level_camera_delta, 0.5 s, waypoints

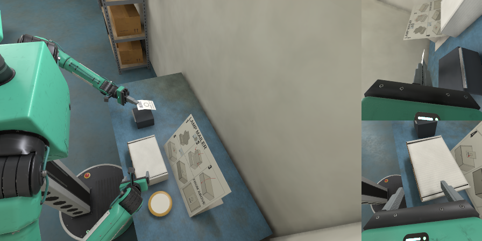R -143 911 319, -6 71 70, 97 -13 22, 95. L -201 875 754, 90 10 -43, -13 99 -5, 0. Base. Camera 1039, 6 81 59, 100 -8 0

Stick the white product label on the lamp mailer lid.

R500501499 L500491500500500500501 B500499499
